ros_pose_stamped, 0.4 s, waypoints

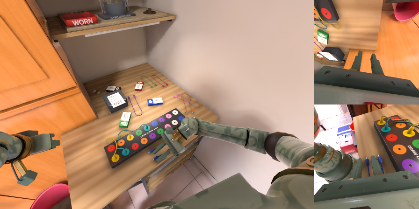R 327 -99 29, -14 82 -56, 98 18 2, 26. L 449 272 171, 50 0 -87, 0 100 0, 26. Base. Head -20 47. Camera 135 -27 590, 64 -24 -73, -34 -94 0
right_pose: {position: {x: 0.3269, y: -0.0994, z: 0.0286}, orientation: {x: -0.562, y: -0.680, z: -0.308, w: 0.356}}
right_gripper: {position: 0.0264}
left_pose: {position: {x: 0.4486, y: 0.2723, z: 0.1706}, orientation: {x: 0.002, y: 0.966, z: 0.001, w: 0.258}}
left_gripper: {position: 0.0257}
base: {forward: 0.0000, left: 0.0000, turn_left: 0.000}
head: {pan: -0.351, tilt: 0.816}

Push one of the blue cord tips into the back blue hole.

right_pose: {position: {x: 0.3266, y: -0.0994, z: 0.0130}, orientation: {x: -0.562, y: -0.680, z: -0.308, w: 0.356}}
left_pose: {position: {x: 0.4489, y: 0.2723, z: 0.1705}, orientation: {x: 0.001, y: 0.966, z: 0.001, w: 0.259}}
